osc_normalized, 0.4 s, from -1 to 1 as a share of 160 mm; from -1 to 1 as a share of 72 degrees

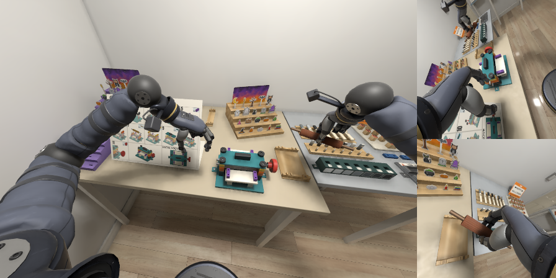R 608 -285 182, 0 0 -100, 91 -40 0, 21, tips 15 28 124, 25 64 125, 6 64 125, -10 42 56, -22 42 51. L 433 142 191, 0 0 -100, -44 90 0, 60, tips 15 -9 124, 24 -84 125, 6 -84 125, -10 -40 66, -22 -39 60. Base. Camera 132 20 521, 72 18 -67, 25 -97 0

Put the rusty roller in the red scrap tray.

[0.000, -0.003, -0.001, 0.000, 0.000, 0.000, 0.87, 0.007, 0.002, -0.001, 0.000, 0.000, 0.000, 0.000, 0.000, 0.000, -0.006, 0.005, 0.001, 0.000, 0.000, 0.000, 0.000, 0.000, 0.000, 0.000, 0.000, 0.000, -0.25, 0.000, 0.000, 0.000, 0.000, 0.000, 0.000, 0.000, 0.000, 0.000, 0.000, 0.000, 0.000, 0.000, 0.000, 0.000, 0.059, 0.001, 0.029]
